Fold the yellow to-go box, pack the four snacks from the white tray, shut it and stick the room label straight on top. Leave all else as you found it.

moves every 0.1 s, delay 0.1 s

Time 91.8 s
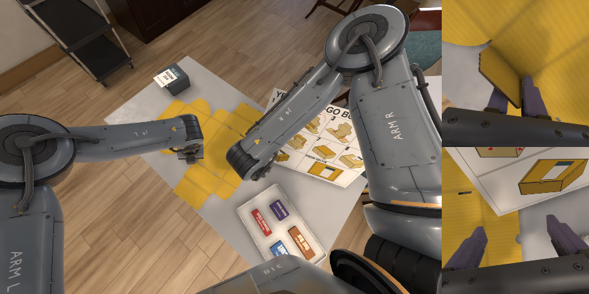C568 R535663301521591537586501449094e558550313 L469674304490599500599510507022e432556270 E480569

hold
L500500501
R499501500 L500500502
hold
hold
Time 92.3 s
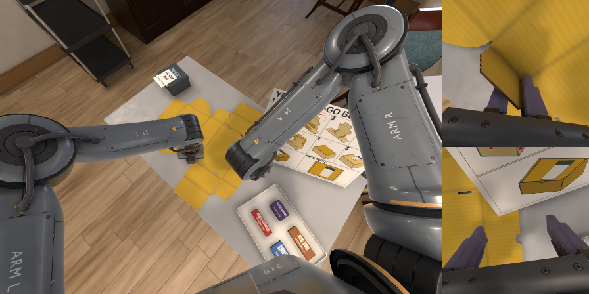C568 R535663301521591537586501449094e558550313 L469674304490599500599510507022e432556270 E480569

hold
hold
R501501502
R506509509500499499500
R511517515500498499500 L499500500
R511517514 L499501500e494505499
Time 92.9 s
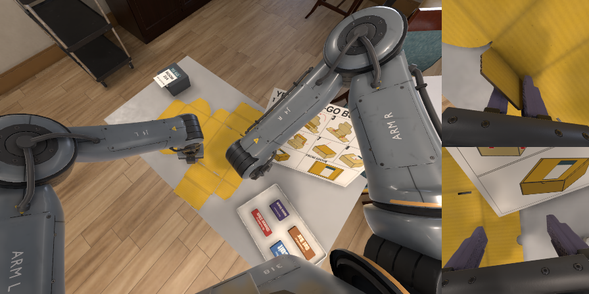C568 R536666304522590537587500450094e561553314 L469675304490599500599510507022e432556270 E480569

R508514510500499501500 L498501500e493507499
R504513506 Le495504499
R503511503500500500500 L498501500
R502506501
R503501499
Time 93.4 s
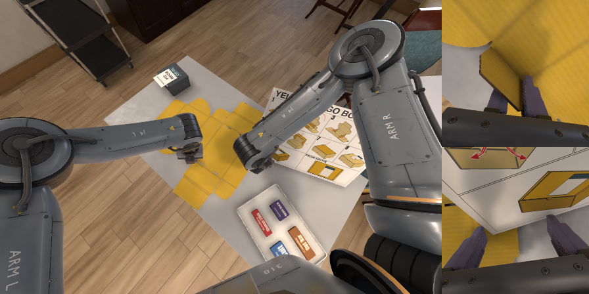C568 R540672308521591537587500451094e565556315 L468675304490599500599510507022e430558270 E480569

R504500498 L500499500500500500497
R504500498
L499500500500500500509
L499500500
hold
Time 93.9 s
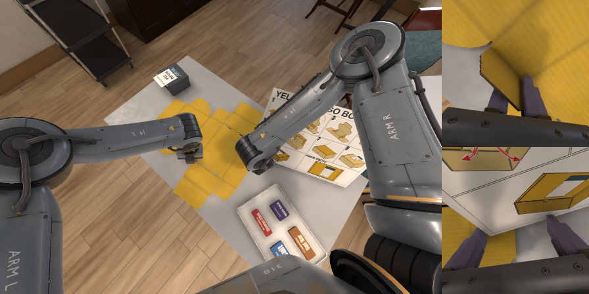C568 R541672307520591537587500451094e566556315 L468674304490600500599510507020e429558270 E480569

hold
hold
hold
R502501500 L498500500
R503501500 L497500500
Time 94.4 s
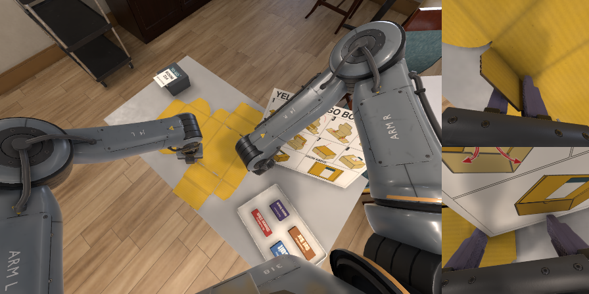C568 R541672307520591537587501451094e566556315 L468674304490600500599510507022e430558270 E480569

hold
R504501500 L496501500
R505500500
L495501500
R506500500 L494501500
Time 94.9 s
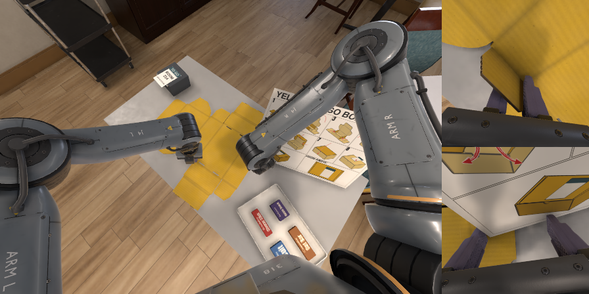C568 R541672307520591536587500451094e567556315 L468674304491600500599509506024e429558269 E480569

R506500500
R507501500 L493501500
R508501500 L492501500
L491501500
R508501500
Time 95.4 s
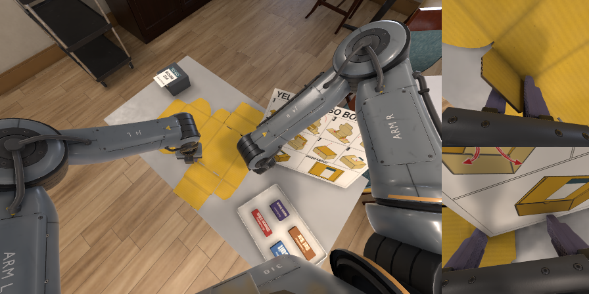C568 R542672307520591536588500452094e567556315 L468674304492600500600508506026e428558269 E480569

hold
R508501500
L490501499500500503504
hold
L490501500499499504500
hold
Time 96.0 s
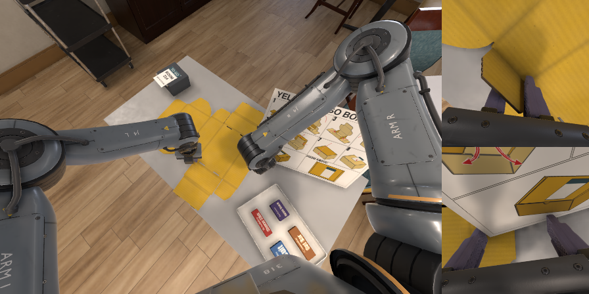C568 R542672307520591536588500452094e568556315 L468674304493600500600507506026e428558269 E480569

hold
hold
R508501500 L489501499500500504490
L488501499
L486501499500499504490
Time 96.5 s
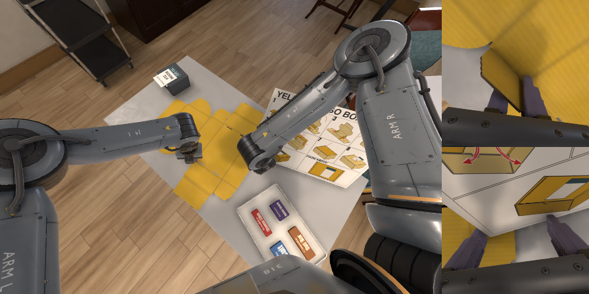C568 R542672307520591536588500452094e567556315 L468674304493600500600507506022e428558269 E480569

L485501499
R509502500 L484501499
R510502500 L483501499
L483501499
R511502500 L482501499
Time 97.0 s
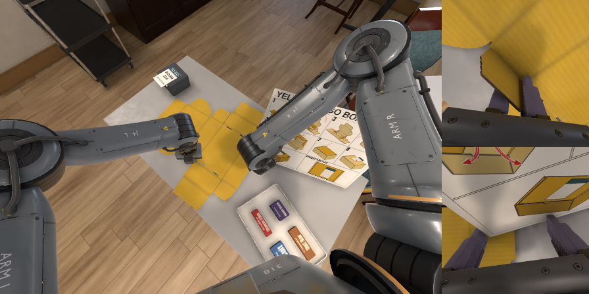C568 R542672307519591536588501452094e567556315 L468674304495600500600505506020e426558269 E480569

L481501499
L481501499
R512503500 L480501499
L480502499
L480502499
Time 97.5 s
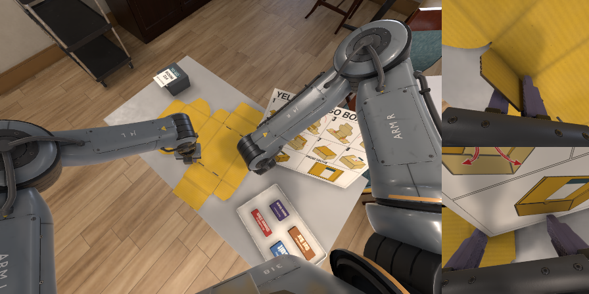C568 R541672307519591536588501452094e567556315 L468674304495600500600505506021e425557268 E480569

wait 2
R513502500
hold
R513503500 L480501499
hold
L480502499
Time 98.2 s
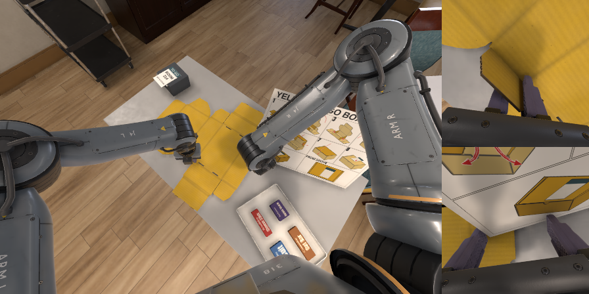C568 R541672307519591536588501452094e567556315 L468674304496600500600504506021e425557268 E480569

R513503500
L480502498
hold
R512503500
hold
hold
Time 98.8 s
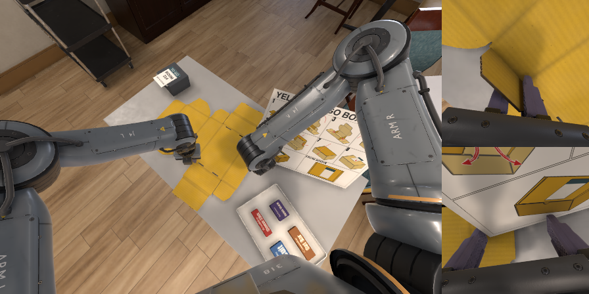C568 R541672307519591536588501452094e567556315 L468674304495600500600504506021e425557268 E480569

R513503500 L480501499
hold
L480502499
R513503500
hold
R512503499 L479502498
hold
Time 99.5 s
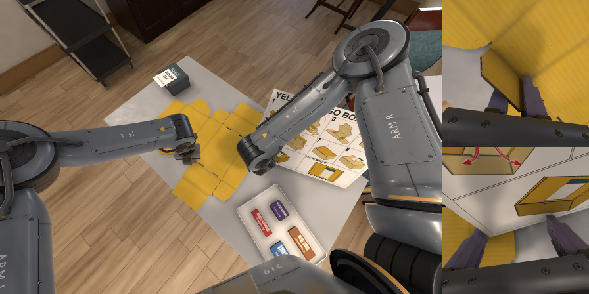C568 R541672306519591537588501452094e566556315 L467674304496600500600504506021e425557268 E480569

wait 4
L480501499
R513503500
hold
hold
hold
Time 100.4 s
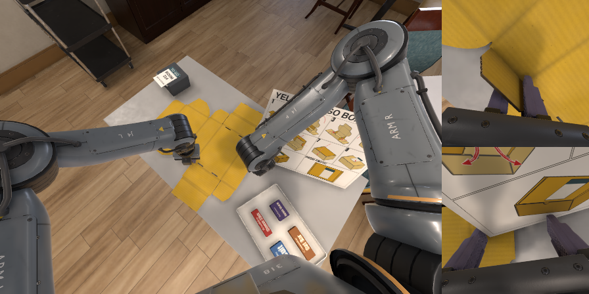C568 R541672306519591536588501452094e566556315 L467674303496600500600504506021e424557268 E480569

hold
hold
hold
hold
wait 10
L481502498
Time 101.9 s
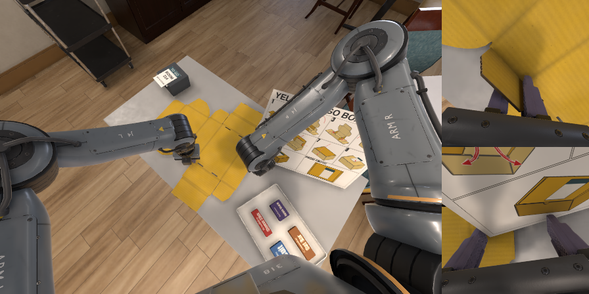C568 R540672306519591536588501453094e566556315 L467674303495600500600505506021e424557268 E480569

hold
hold
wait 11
R513503500 L480501499
hold
hold
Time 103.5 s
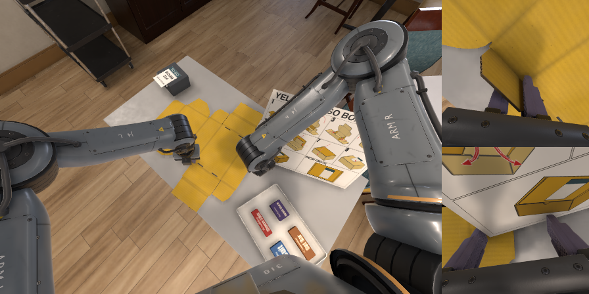C568 R540672306519591537588501453094e566556315 L467674303496600500600504506021e424557268 E480569

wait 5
L481502498
hold
hold
hold
hold
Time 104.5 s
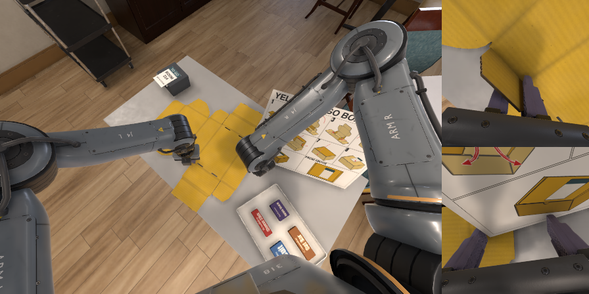C568 R540672306519591536588501453094e566556315 L467674303495600500600505506021e424557268 E480569

hold
hold
hold
L480502499
R514503500
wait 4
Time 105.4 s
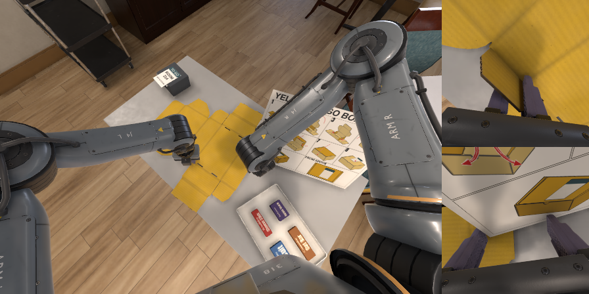C568 R540672306519591537588501453094e566556315 L467674303496600500600504506021e424557268 E480569

R513503500
hold
hold
L480501499
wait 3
R514503500
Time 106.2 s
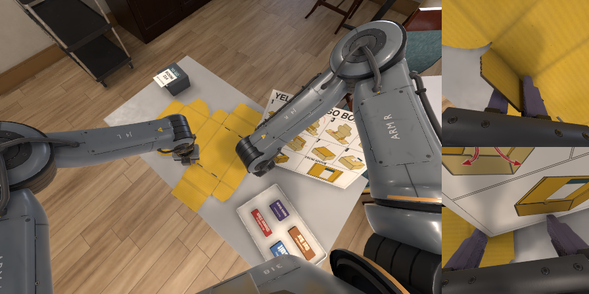C568 R540672306519591537588501453094e566556315 L466674303496600500600504506022e424557268 E480569

hold
hold
L480502498
hold
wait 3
R514503500
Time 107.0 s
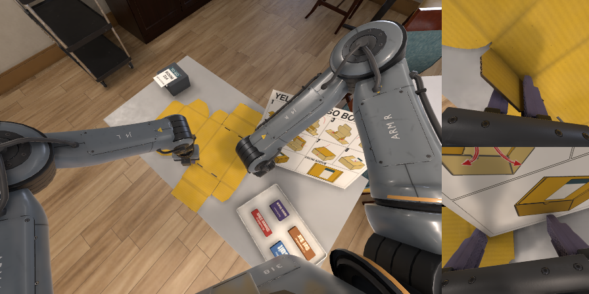C568 R540672305518591537588501453094e566556315 L466674303496600500600504506022e424557268 E480569

hold
hold
hold
hold
hold
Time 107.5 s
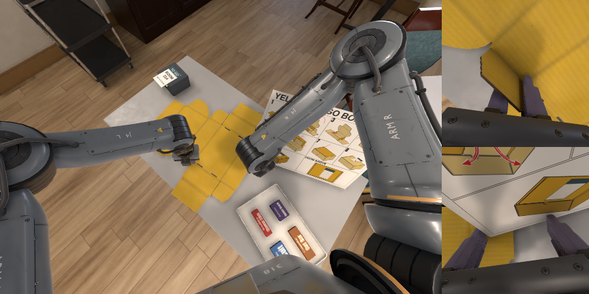C568 R540672305518591537588501453094e566556315 L466674303496600500600504506022e424557268 E480569

hold
hold
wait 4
R514503500
hold
hold
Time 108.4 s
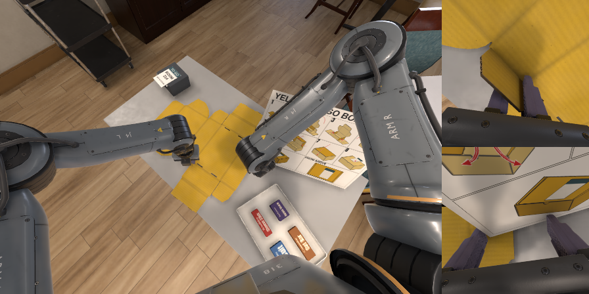C568 R540672305518591537588501453094e566556315 L466674303496600500600504506021e424557268 E480569

L480502499
hold
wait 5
R514503500 L480502498
hold
hold
